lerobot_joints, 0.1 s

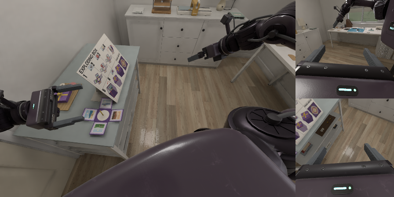R joints 70 121 -59 125 -52 7 -74, 423 -482 323, 68 0 -73, 0 -100 0, 110. L joints 27 60 -22 117 -52 49 -134, 394 75 343, -16 -98 -7, -98 17 -14, 110. Torso joints 739. Base. Camera 116 -34 640, 51 -27 -82, -46 -89 0
{"right_j1.pos": 69.9, "right_j2.pos": 120.6, "right_j3.pos": -58.6, "right_j4.pos": 125.1, "right_j5.pos": -52.5, "right_j6.pos": 7.4, "right_j7.pos": -74.4, "right_grip.pos": 100, "left_j1.pos": 27.4, "left_j2.pos": 59.7, "left_j3.pos": -21.9, "left_j4.pos": 117.0, "left_j5.pos": -51.9, "left_j6.pos": 48.9, "left_j7.pos": -134.4, "left_grip.pos": 100, "t1.pos": 739.5, "forward.pos": 0.0, "left.pos": 0.0, "turn_left.pos": 0.0}

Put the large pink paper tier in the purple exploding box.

{"right_j1.pos": 69.8, "right_j2.pos": 120.4, "right_j3.pos": -58.5, "right_j4.pos": 124.9, "right_j5.pos": -52.5, "right_j6.pos": 7.3, "right_j7.pos": -74.4, "right_grip.pos": 100, "left_j1.pos": 27.5, "left_j2.pos": 59.6, "left_j3.pos": -22.0, "left_j4.pos": 116.9, "left_j5.pos": -52.0, "left_j6.pos": 48.9, "left_j7.pos": -134.4, "left_grip.pos": 100, "t1.pos": 739.4, "forward.pos": -3.9, "left.pos": 37.4, "turn_left.pos": -6.1}
